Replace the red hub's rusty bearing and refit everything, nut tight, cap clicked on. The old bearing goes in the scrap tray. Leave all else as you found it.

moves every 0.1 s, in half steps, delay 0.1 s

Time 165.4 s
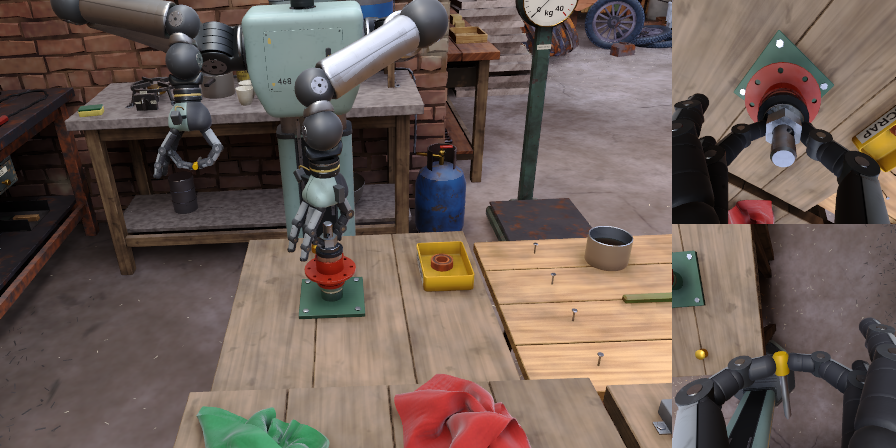C528 R415624557500596472400500499007t500484628i523578645m500509631r477578645e350539607 L489649519500600500585500552025t500521644i523422645m500479646r477422645e542553566

L501494502500602500500
L502494503500602500500
L502494503500602500500
L502494503500604500500e489488505
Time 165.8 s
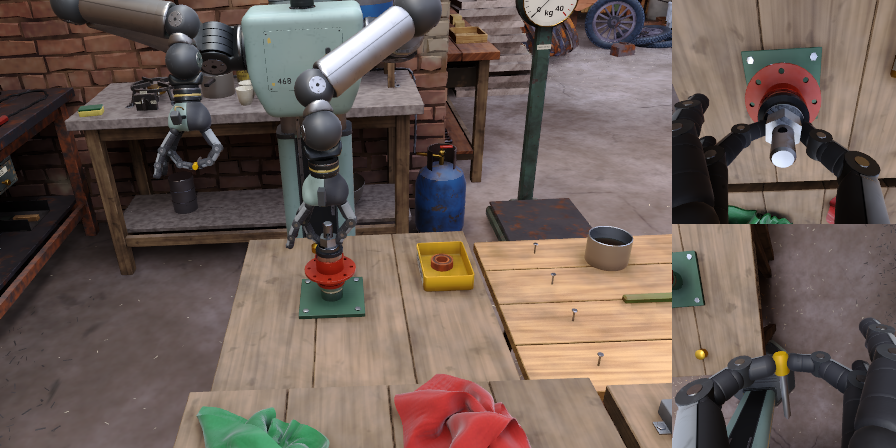C528 R415624557500596472400500499007t500484628i523578645m500509631r477578645e350539607 L489649519500600500598500478025t500521644i523422645m500479646r477422645e539547568

L502494503500604500500e494498502
L502494503500604500500
L505494504500604500500e496498500
L505494504500604500500e501506497
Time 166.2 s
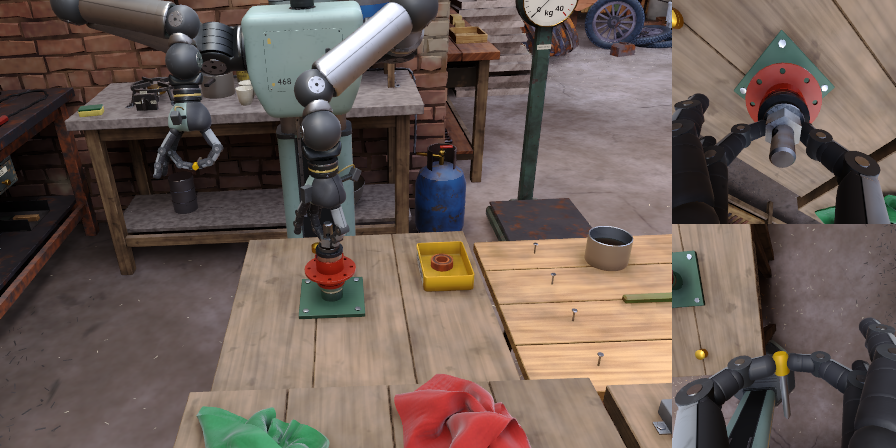C528 R415624557500596472400500499007t500484628i523578645m500509631r477578645e350539607 L488649519500600500555500416025t500521644i523422645m500479646r477422645e537545569

L505494504500604500500
L507494503498604501500e497500499
L506494501498604501500e502510496
L506494501500602500500
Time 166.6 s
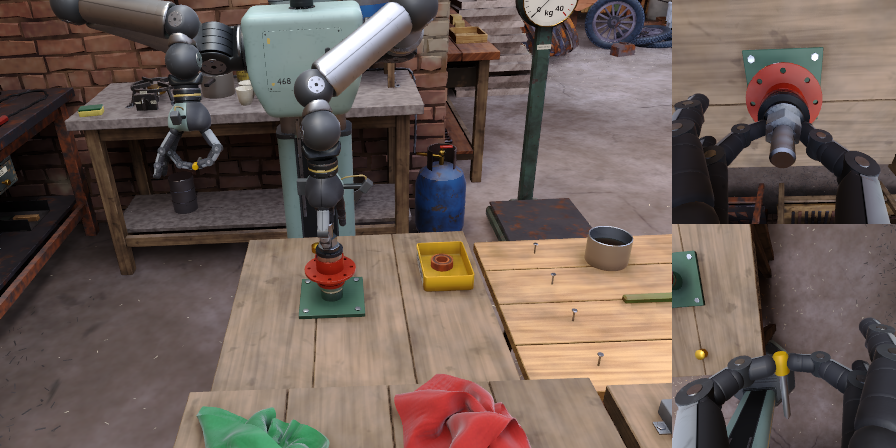C528 R415624557500596472400500499007t500484628i523578645m500509631r477578645e350539607 L488649519500600500481500402025t500521644i523422645m500479646r477422645e537545569

L506494501500604500500e496500500
L506494501498604501500e501506497
Rt500507498m500483487 L507494500498602501500e502502499
L507494500498604501500e494500499
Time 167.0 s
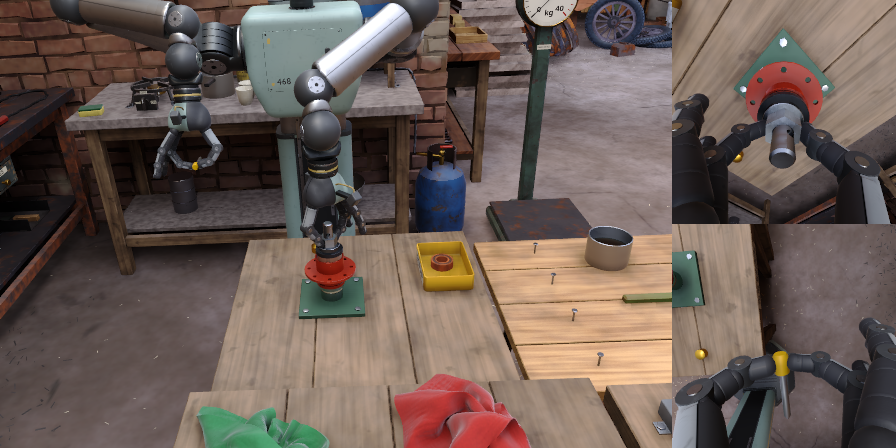C528 R415624557500596472400500499007t500484628i523578645m500509631r477578645e350539607 L488649519500600500418500443025t500521644i523422645m500479646r477422645e538545569

L506494498500602500500e497504499
L506494498498604501500e497502499
L506494498498604501500e497500499
L505494497498604501500
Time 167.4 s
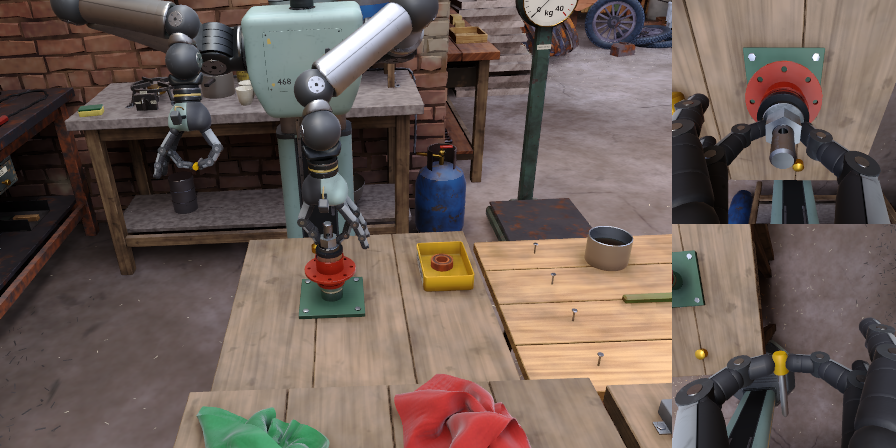C528 R415624557500596472400500499008t500483630i523578645m500509630r477578645e350539607 L488649520500600500401500517025t500521644i523422645m500479646r477422645e537545569

L502498503500478500500e497504499
Rt500509495m500484488
hold
hold
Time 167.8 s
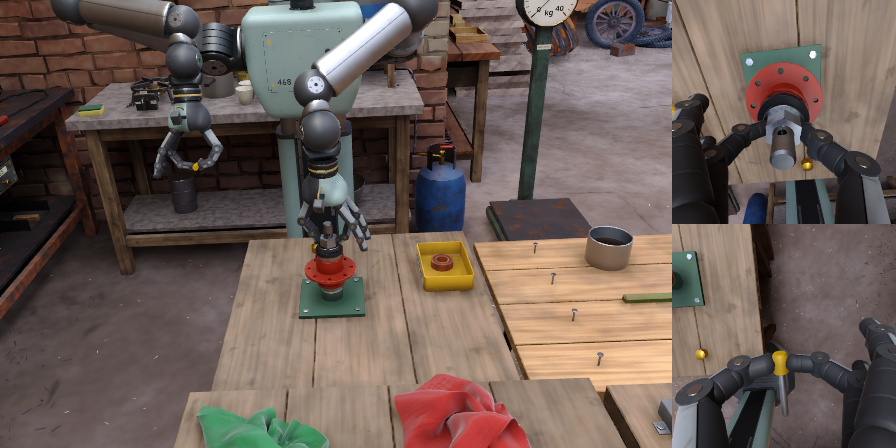C528 R415624557500596472400500499008t500483629i523578645m500509630r477578645e350539607 L489649519501600500401500517025t500521644i523422645m500479646r477422645e537545569

hold
L503498505501508502500
L503498505501518502500
L503498505501522502500e498504497
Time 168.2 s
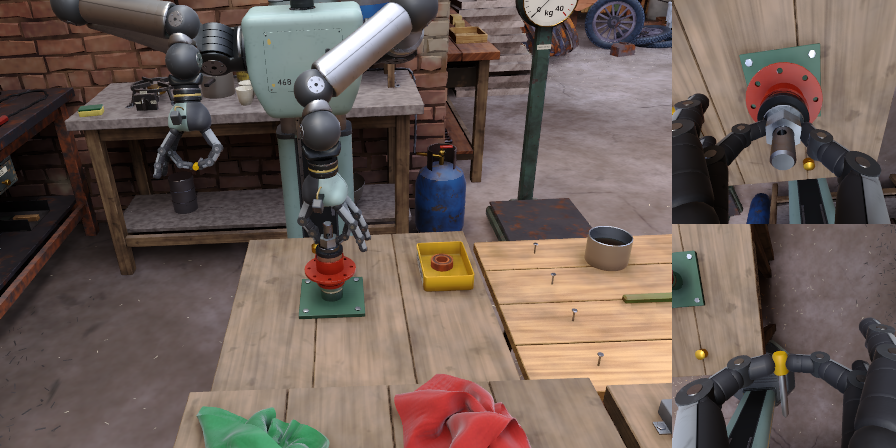C528 R415624557500596472400500499008t500484629i523578645m500509630r477578645e350539607 L489649519500600500402500522025t500522644i523422645m500479646r477422645e537545569

L503498505500524500500e501512494
L503498505501524502500
L503498505501524502500
L503498505501526502500
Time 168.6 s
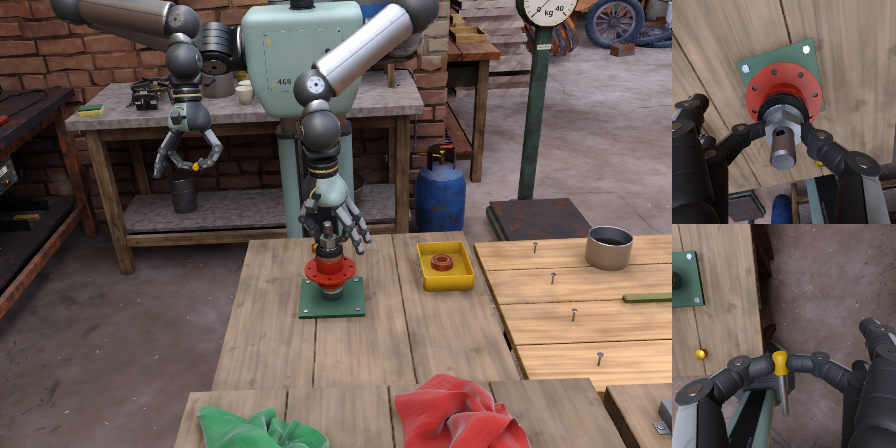C528 R415624557500596472400500499008t500484629i523578645m500509630r477578645e350539607 L489649519500600501407500537025t500522644i523422645m500479646r477422645e537546569

L502498503500528500500
L502498503500522500500
L502498503500494500500
hold
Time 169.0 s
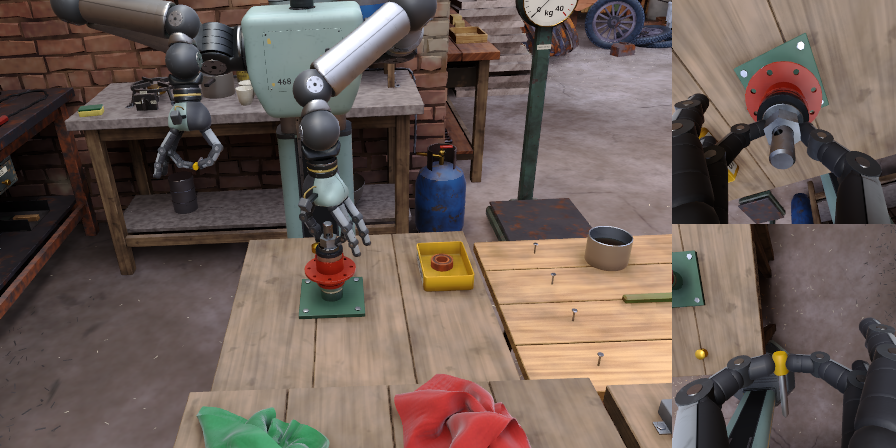C528 R415624557500596472400500499008t500484629i523578645m500509630r477578645e350539607 L488649520501600501411501546026t500522644i523422645m500478646r477422645e536545569

hold
hold
hold
Lt500475489m500538480
R504494502 L504496502t500496499m500508498
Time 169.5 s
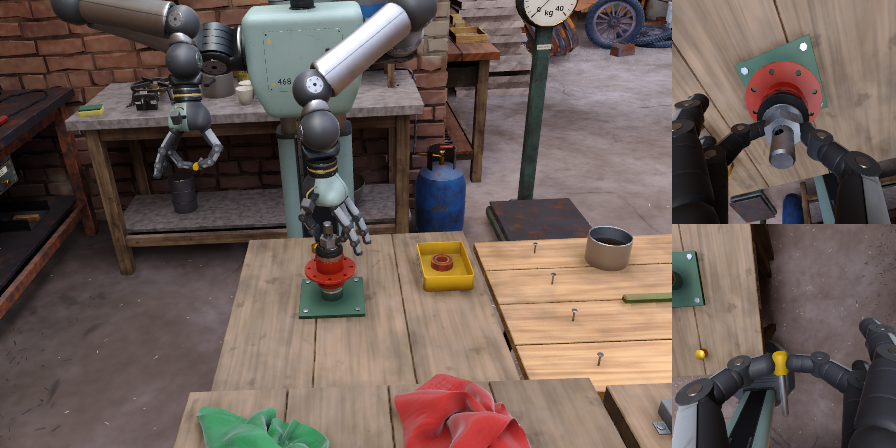C528 R415624557500596472400500499008t500484629i523578645m500509630r477578645e350539607 L488649520501600501409501542026t500522644i523422645m500479646r477422645e537545569

R507476496 Lt500501500m500500501
R515458486
R530456462 Lt500500499m500500499
R550464437e561454459 Lt500500499m500500499
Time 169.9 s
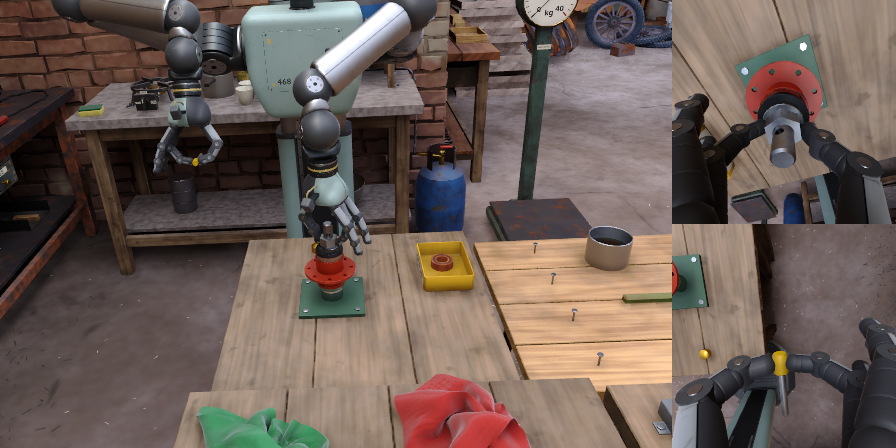C528 R416620556500596472400500499008t500484629i523578645m500509630r477578645e351537607 L489649520501600501410501543030t500524645i523422645m500476647r477422645e537545569

R567484415503500501500m500485489e588448441 L503496501t500503500m500497499
R577498401e599466428 L502494503t500508500i500489494m500493499r500489494
R580514399e597500417 L498490520t500513500i500482490m500489500r500485491
R583524400500500500500e597520414 L494490542498496501500i500481488r500484491
